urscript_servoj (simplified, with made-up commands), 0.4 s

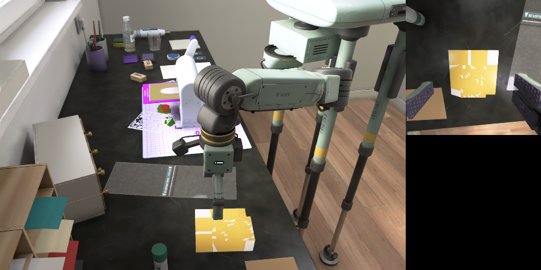R joints -79 111 84 66 72 104 30, 658 414 1010, 0 0 -100, -35 -94 0, 113. Torso joints 605. Camera 877 874 1507, -32 -77 -56, -92 38 0
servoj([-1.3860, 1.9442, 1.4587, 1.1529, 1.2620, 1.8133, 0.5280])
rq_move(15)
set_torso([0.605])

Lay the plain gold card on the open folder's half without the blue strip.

servoj([-1.4173, 1.8866, 1.4868, 1.2393, 1.2930, 1.7456, 0.4945])
rq_move(135)
